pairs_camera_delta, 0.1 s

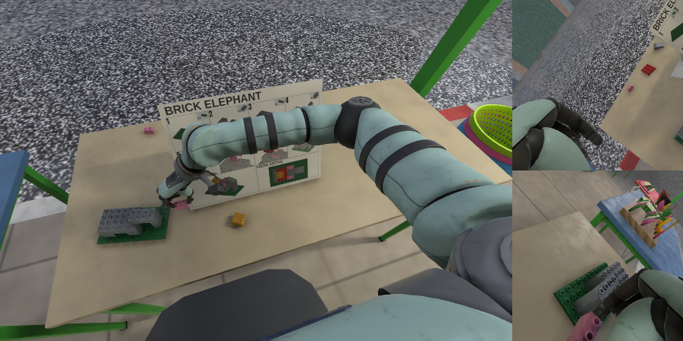R -189 81 546, -1 56 83, -95 25 -19, 15, tips 13 20 104, 12 58 105, 5 37 53. L -469 29 197, -3 56 83, 0 83 -56, 28, tips 13 -11 104, 13 -67 105, 5 -37 62. Base. Camera 604, 3 -56 -83

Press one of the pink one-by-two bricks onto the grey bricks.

R: position x=-64 y=-4 z=-3 rotation rx=+0.3 ry=+2.6 rz=+5.5 grip=-15 thumb thumb_x=+1 thumb_y=+17 thumb_z=-4 index index_x=+2 index_y=-16 index_z=-5 middle middle_x=+0 middle_y=+0 middle_z=+0 | L: position x=+0 y=+0 z=+0 grip=-1 index index_x=+0 index_y=+0 index_z=+0 middle middle_x=+0 middle_y=+0 middle_z=-1 | base forward=+0 left=+0 turn_left=+0.0
